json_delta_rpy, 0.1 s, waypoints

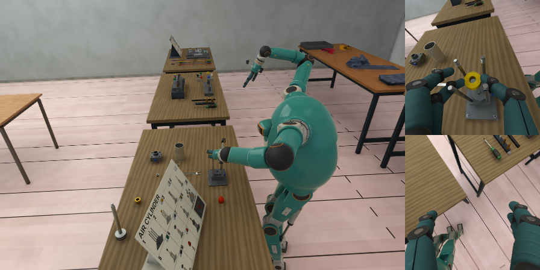R 330 -422 343, 41 -8 -91, -18 -98 1, 126, tips 0 -75 146, 12 74 147, -12 74 147. L 373 226 153, 40 -70 -58, -91 -33 -24, 36, tips 0 23 147, 12 -41 146, -12 -20 148. Base. Camera 69 1298 940, 29 -81 -51, -95 -32 -3

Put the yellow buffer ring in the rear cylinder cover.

{"right": {"position": {"x": -0.7, "y": -0.3, "z": 0.2}, "thumb": {"thumb_x": 0.0, "thumb_y": 0.1, "thumb_z": 0.0}, "index": {"index_x": 0.0, "index_y": -0.1, "index_z": 0.0}, "middle": {"middle_x": 0.0, "middle_y": -0.1, "middle_z": 0.1}}, "left": {"position": {"x": -0.7, "y": 0.0, "z": -3.2}, "rotation": {"roll": 0.2, "pitch": 0.1, "yaw": 0.1}, "grip": 0.17, "thumb": {"thumb_x": 0.0, "thumb_y": -6.7, "thumb_z": -1.5}, "index": {"index_x": 0.0, "index_y": -0.3, "index_z": 0.0}, "middle": {"middle_x": 0.0, "middle_y": 14.9, "middle_z": -5.0}}, "base": {"forward": -0.2, "left": 0.4, "turn_left": 0.0}}
